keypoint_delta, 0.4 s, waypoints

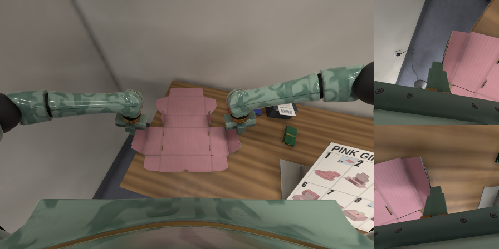R 237 551 315, 30 95 -1, 95 -30 -2, 0. L -245 551 315, -28 96 1, 96 28 0, 0. Base. Head 0 57. Camera 1436, 0 84 54, 100 0 0

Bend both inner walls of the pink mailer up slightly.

R488491482501499501501499501 L511491481503501500494498500 B500500500 E501500
